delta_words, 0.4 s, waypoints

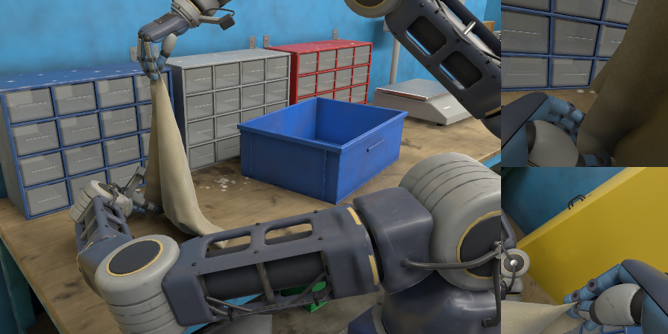R -183 152 845, -22 98 3, -83 -17 -53, 0, tips 13 39 105, 23 41 105, 4 40 106, -11 38 102. L -225 456 897, 62 54 57, 68 0 -74, 26, tips 13 -20 104, 18 -59 105, 3 -58 105, -11 -59 102. Camera 1393, 0 38 93, 100 0 0

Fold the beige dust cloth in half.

R right 0t501520491i493489495m500492495r500501500 L right 0 close 13t500495500i500508500m500508500r500508500
